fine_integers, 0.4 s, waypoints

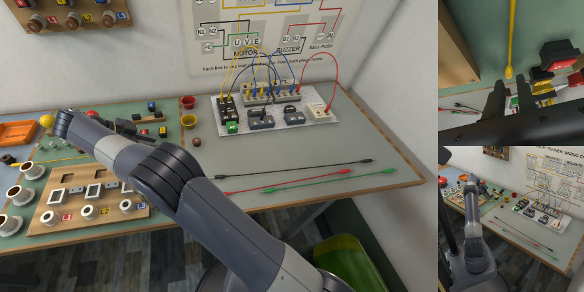R 325 525 32, 50 -52 -69, 72 70 0, 19. Base. Head 20 52. Camera 11 181 545, 58 21 -79, 34 -94 0
32489,52484,3164,9220,21818,-3912,1891,0,0,0,3473,9077

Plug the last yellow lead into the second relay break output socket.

33000,52043,1570,9264,21819,-3921,1891,30,-4,3,3346,9075
